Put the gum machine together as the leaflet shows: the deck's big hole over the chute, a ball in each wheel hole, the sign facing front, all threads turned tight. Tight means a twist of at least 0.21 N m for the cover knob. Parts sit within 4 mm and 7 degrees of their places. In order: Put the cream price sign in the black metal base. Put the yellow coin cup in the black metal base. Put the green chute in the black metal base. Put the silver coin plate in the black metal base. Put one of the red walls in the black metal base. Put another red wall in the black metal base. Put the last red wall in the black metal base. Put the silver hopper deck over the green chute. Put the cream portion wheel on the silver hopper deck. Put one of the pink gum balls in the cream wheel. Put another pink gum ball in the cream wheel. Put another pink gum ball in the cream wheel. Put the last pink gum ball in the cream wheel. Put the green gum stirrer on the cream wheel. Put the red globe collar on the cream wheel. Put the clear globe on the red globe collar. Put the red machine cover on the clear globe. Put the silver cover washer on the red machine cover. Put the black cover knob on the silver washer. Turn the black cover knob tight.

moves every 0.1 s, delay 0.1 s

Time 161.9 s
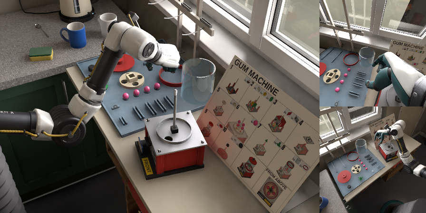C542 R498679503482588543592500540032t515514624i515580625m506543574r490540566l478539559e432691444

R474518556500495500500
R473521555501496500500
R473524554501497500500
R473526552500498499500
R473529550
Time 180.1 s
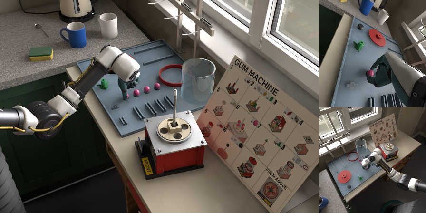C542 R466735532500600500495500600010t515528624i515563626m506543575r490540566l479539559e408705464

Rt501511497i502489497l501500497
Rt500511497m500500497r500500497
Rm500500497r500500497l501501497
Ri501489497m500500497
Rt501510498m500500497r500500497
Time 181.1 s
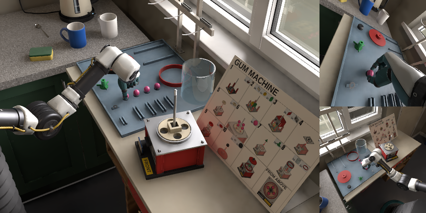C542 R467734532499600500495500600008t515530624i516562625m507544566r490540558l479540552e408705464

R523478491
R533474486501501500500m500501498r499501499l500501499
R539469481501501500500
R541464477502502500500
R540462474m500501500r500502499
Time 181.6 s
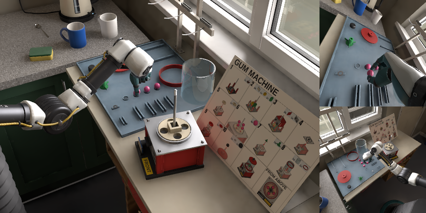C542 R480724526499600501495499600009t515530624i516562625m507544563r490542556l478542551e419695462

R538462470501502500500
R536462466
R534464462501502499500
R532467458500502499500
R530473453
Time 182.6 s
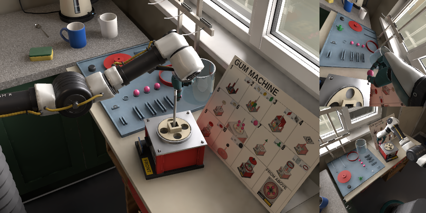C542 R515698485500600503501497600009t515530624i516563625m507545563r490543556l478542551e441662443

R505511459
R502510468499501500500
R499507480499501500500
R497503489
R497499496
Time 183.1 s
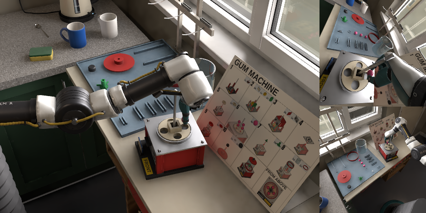C542 R519703465499600501503499600009t515530624i516563625m507545563r490543556l478542551e443665433

hold
hold
hold
hold
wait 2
R495504500
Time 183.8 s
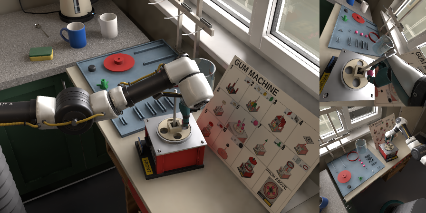C542 R519704464499600500503500600009t515530624i516563625m507545563r490543556l478542551e443665432

R494509501
R495511500
R496508500
R497504500
hold
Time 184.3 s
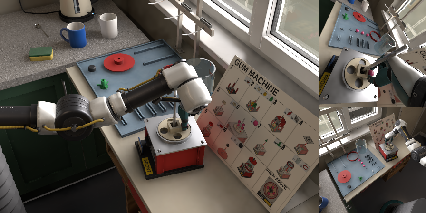C542 R518708465499600500503500600009t515530624i516563625m507545563r490543556l478542551e443670431

R497498500
hold
hold
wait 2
R495499499
hold
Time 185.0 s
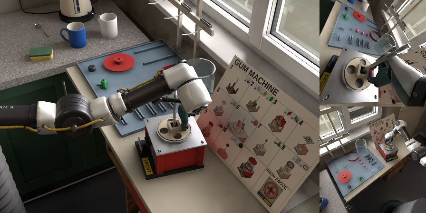C542 R518709465499600500503500600009t515530624i516563625m507545563r490543556l478542551e443670431

hold
Rt502510497
hold
hold
Rt501505499i500495499
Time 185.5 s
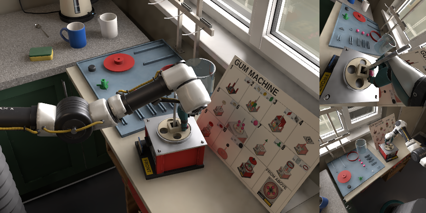C542 R518709465499600500503500600009t515530624i516562625m507545563r490543556l478542551e443672430

Rt499500500i500501500
R497498500t500498500i500502500
Rt500496500i500504500
Rt501492500i500509500m500500502r500499502l500499501
Rt501491500i500510500m500498506r500496504l500498505
Rt501492500i500510500m500499506r500499505l500499504
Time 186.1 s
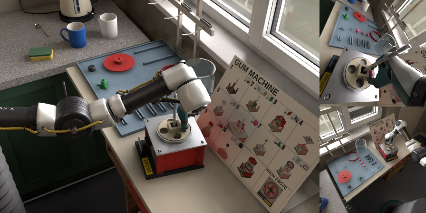C542 R518709464499600500503500600015t514525624i515566625m507545563r490543556l478542551e443671431

Rt500498500i499506500m500500506r500499503l501498504
Rt500502500m500500506r500501504l501499504
Ri500501500r500500504l501499504
R497492500i500498500
R497482500t500503500i501497500r500499503
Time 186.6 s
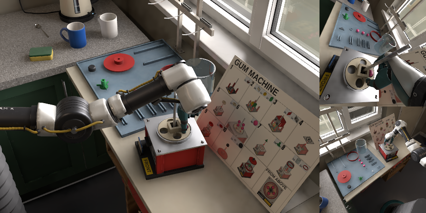C542 R518709465499600500503500600024t515521624i515576625m507544573r490541563l479539558e443671431

R499471502499501499500t500507499i501492499m500500498r500499500l500500499
R502466506497504498500t500512498i501489498m500500497r500500497l500500497
R501475520495505496500t500498500i499500500m500500501r500500501l500500501
R496497541493503492500i499504501
R488515557493499490500r500500502l500500502
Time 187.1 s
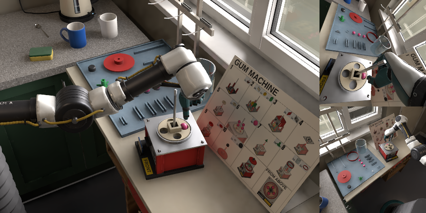C542 R519697468502600497507503600011t515529623i516567624m507544572r490541563l479539557e443665435

R480519563495495489500r500500501l500500501
R474514560497492489500
R469511558499491490500
R465509556501490491500
R461508554502490492500
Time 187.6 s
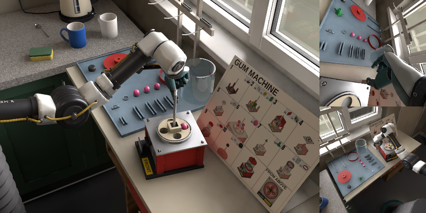C542 R511705497520598490500510600021t515522624i515572625m507544574r490540566l478539560e434679451

R458508553503489492500
R456508550504489492500
R454509547505489493500
R452512544506490493500
R455518538506491494500
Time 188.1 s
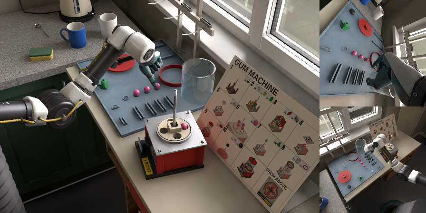C542 R491710524534594501483505598021t515522624i515572625m507544574r490540566l478539560e419693463

R462527528505492495500
R473532517504495497500
R485531508
R495522502
R498511500
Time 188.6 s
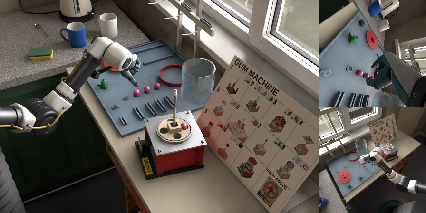C542 R475724537540591512472500596021t515522624i515572625m507544574r490540566l478539560e404706466

R498503500
R498500500
hold
hold
hold
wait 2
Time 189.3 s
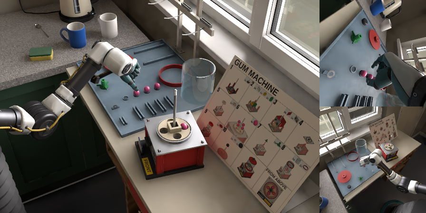C542 R475727537540591512472499596021t515522624i515572625m507544574r490540566l478539560e404707466

hold
hold
hold
R500498500
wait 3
R500507500500499499500
R502515500
R501520500
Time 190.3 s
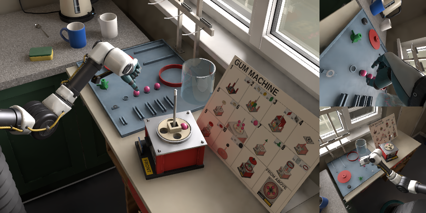C542 R475728537540591512472500596021t515522624i515572625m507544574r490540566l478539560e404707466

R500516500
R499509500
hold
R498498500
hold
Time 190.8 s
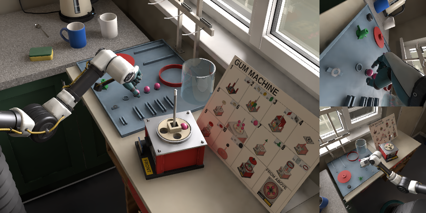C542 R476735537541591512471500596021t515522624i515572625m507544574r490540566l478539560e404708464

hold
Rt500505500i500495500
hold
Ri500495500
Rt500504500i500495500
Rt500503500i500495500
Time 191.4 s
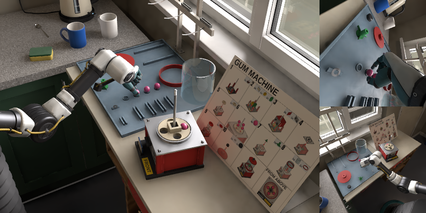C542 R476735537541591512471500596014t515526624i515568625m507544574r490540566l478539560e404708464

Rt500503500i501495500
Rt500503500i501494500
Rt500501500i500499500
Rt500503499i500495498l501500499
Rt501508498i501491497m500500497r500500497l501501498
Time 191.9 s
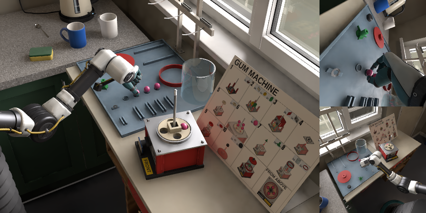C542 R476735537541591512471500596010t515529624i515564626m507544574r490540566l478539560e404708465

Rt501511497i502488496l501500497
Rm500500497r500500497
Rt501511497m500500497r500500497l500500497
Rm500500497r500500497
Rm500500497r500500497l501501498
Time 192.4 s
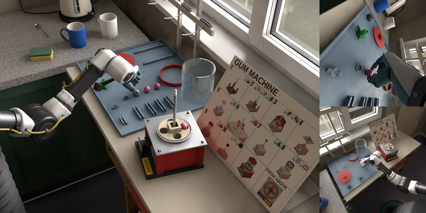C542 R476735537541591512471500596008t515530624i516562625m507544570r490540562l479539556e404708465

Rm500500497r500500497l501501498
hold
R499497499m500500497r500501497l500500498
R499490496500502500500
R500481492500504500500m500500497l500501498
R505475482500509500500
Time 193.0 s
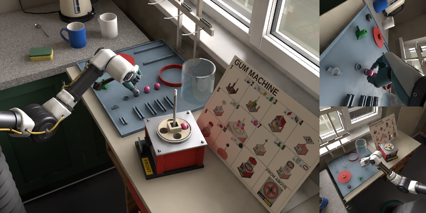C542 R476733536541591512473500596008t515530624i516562625m507544565r491541557l479540552e404708464

R512473471500514500500m500501498r499501499l500501499
R520473460499521500500
R526471454500525500500
R529471452500528500500r500502499l500501500
R530472451500530500500
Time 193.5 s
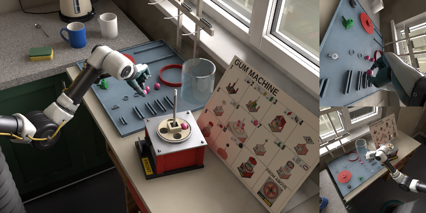C542 R486720518542591499505499600009t515530624i516562625m507545563r490542556l479541551e406711459

R530473450499531500500
R530474450499530500500
R529475449499529500500
R528476448500529499500
R525479450500526499500
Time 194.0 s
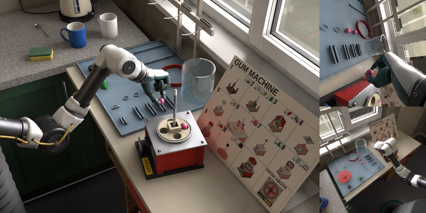C542 R501708491535591477554500584009t515530624i516562625m507545563r490543556l478542551e416708451

R520483455499522500500
R512490464499516500500
R504498474499511500500
R499501485500506499500
R498500493500503499500
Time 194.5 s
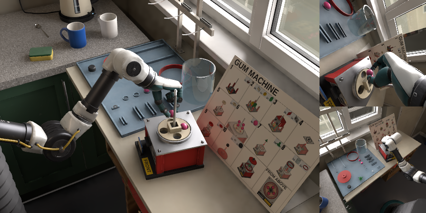C542 R509703472526591468577500563009t515530624i516562625m507545563r490543556l478542551e423705443

hold
R499498500499500500500
hold
hold
hold
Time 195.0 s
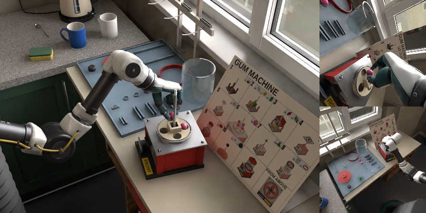C542 R509703471526591467578500562009t515530624i516562625m507545563r490543556l478542551e422706442

R497503501
R496509501500501500500
R496512501
R497510500
R498505500
hold
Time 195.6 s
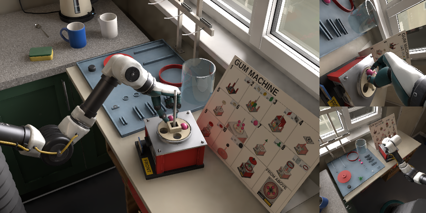C542 R508708471526591466579500562009t515530624i516562625m507545563r490543556l478542551e420708441

hold
Rt501508498i501492498
Rt500503499i500497499
Rt500499500i500501500
Rt500497500i500503500
Rt500495500i500505500
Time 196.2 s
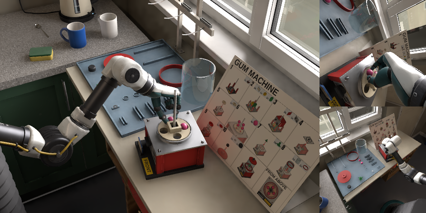C542 R508709471526591467579500562010t515529624i515563625m507545563r490543556l478542551e420708441

Rt500492500i500509500m500498503r500498504l501498503
Ri500507500m500499506r500499503l500499503
Rm499501507r500498507l501498505
Rt500499500m499500506r500499504l500499503
Rm499500505r500500504
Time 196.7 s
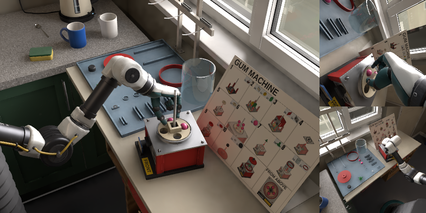C542 R508708471526591467579500562022t515521624i515572625m507544568r490542560l478541554e420708441

R498496501m500499504r500500502l500500502
R496489503m500500502r500500502
R494480507m500500502r500500502l500500502
R490474514501499500500m500500501r500500502
R486475523502498501500r500499501l500500501
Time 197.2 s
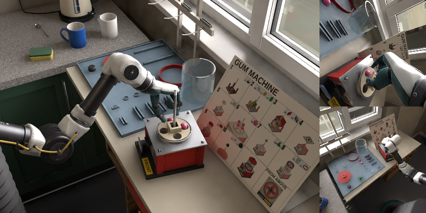C542 R507705472526591467579500562022t515521624i516573625m506544574r490541564l478540558e421707443

R483486536505496502500r500499501
R482498548507495503500
R482508554509494504500l501499501
R484512555509493505500
R485516554509493506500
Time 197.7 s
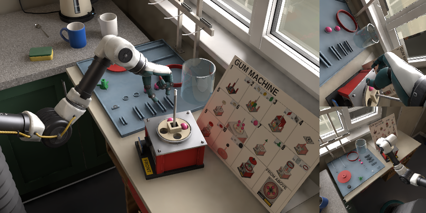C542 R500701492524594477574497567022t515521624i516573625m506543574r490540566l478539559e417703456

R486518553509493507500
R487520553508493508500
R488521553507492509500
R487523553506493509500
R487523550506494509500
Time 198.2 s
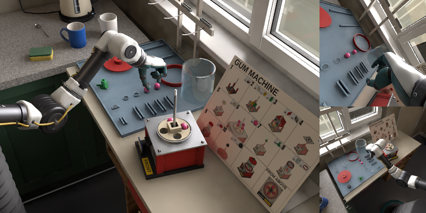C542 R493711520513599492566497575022t515521624i516573625m506543574r490540566l479539560e412698466

R487522545505494507500
R488521539504495506500
R490519526502497504500
R493516515
R496510505501500501500
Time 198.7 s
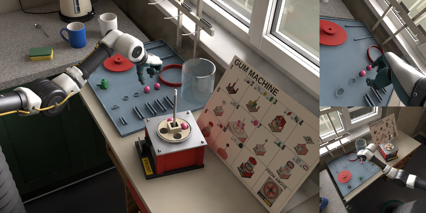C542 R487723541500600499559500581022t515521624i516573625m506543574r490540566l479539560e412689474

R498505502
hold
hold
hold
hold
hold
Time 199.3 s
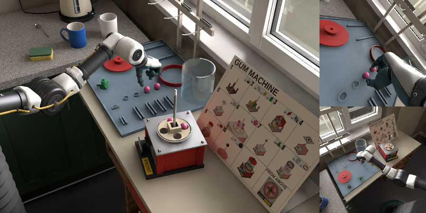C542 R486727543499600500559500581022t515521624i516573625m506543574r490540566l479539560e411689474

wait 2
R498507498500499499500
R499516498
R499520498
R499515499
R498509499
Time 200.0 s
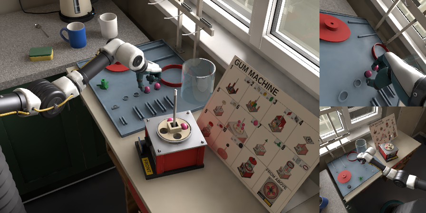C542 R487733542500600500558500581022t515521624i516573625m506543574r490540566l479539560e411691473

R498502500
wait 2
Rt500504500i500496500
hold
Ri500496500
Rt499503500i499495500
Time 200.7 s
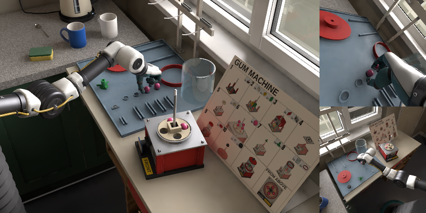C542 R486735542500600500558500581018t515524624i516570625m506543574r490540566l479539560e411691473

Rt499503500
Rt500503500i500495500
Rt500503500i500495500
Rt500503500i500495500
Rt500503501i500499500
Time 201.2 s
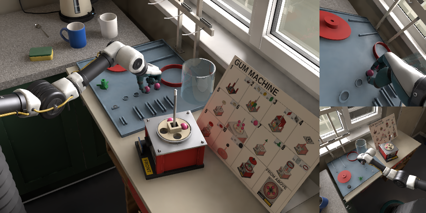C542 R486735542500600500558500581011t515528624i515565626m506543574r490540566l479539560e411691473

Rt500499500i500497499
Rt500504499i501493498m500500499r500500499l500500499
Rt501508497i502489497m500500497r500500497l500500498
Rt501511497i502487496l501500497
Rm500500497r500500497
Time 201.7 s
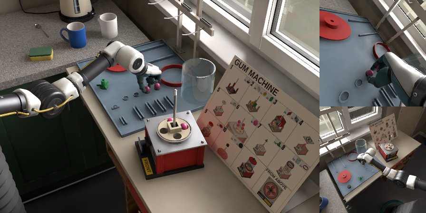C542 R486735542500600500558500581009t515529624i515563625m506544573r490540565l479539559e411691473

Rm500500497r500500497l501501497
Rm500500497r500500497
Rm500500497r500500497l500500498
Rm500500497r500500497l500500498
hold
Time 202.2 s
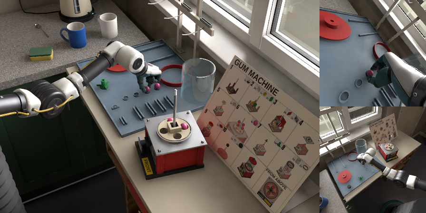C542 R487735542500600500558500581009t515529624i515562625m506544568r491540560l479539554e411691473

R498497499m500500497r500501497l500501498
R498489499
R498479498500501499500t501511497m500500497l500501498
R497466492501502499500i502489497m500501498r499501499
R494460483501503499500
R493457470501505499500
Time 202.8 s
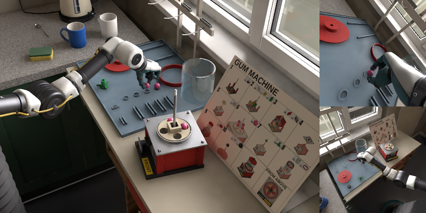C542 R486728541501600501559499581009t515529624i515562625m506544564r490541557l479541551e410692473

R492458460501506499500m500500499r500502499l500501500
R492460451501506499500
R493464446501506499500
R496469443501507500500
R498472441500507500500
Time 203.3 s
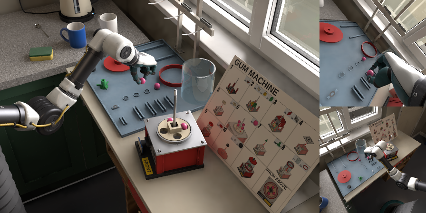C542 R483709521503600503566495575009t515529624i516562625m506545563r490543556l478542551e410703465

R500475440500507500500
R502478439500507500500
R505481437500507500500
R508484438499507501500
R511486438499507501500
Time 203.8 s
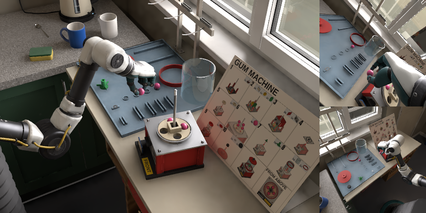C542 R484697490505600504575494566009t515529624i516562625m506545563r490543556l478542551e418709445

R514488439499507501500
R519492440499507502500
R524496443499507502500
R531502448499507502500
R536507457499506502500
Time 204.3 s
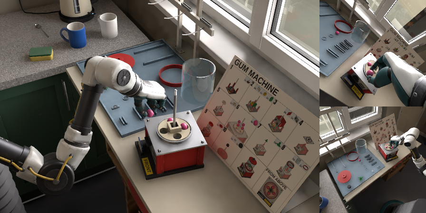C542 R493693460503600502583497556009t515529624i516562625m506545563r490543556l478542551e430702408

R539514477499506501500
R537518499499505500500
R526519516t502511497
R515513521499501500500
R505506516
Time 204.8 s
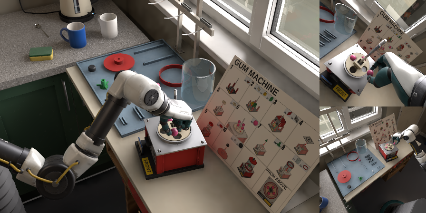C542 R511701450500600501588500548009t515529624i516562625m506545563r490543556l478542551e432698407

R501501508
hold
hold
hold
hold
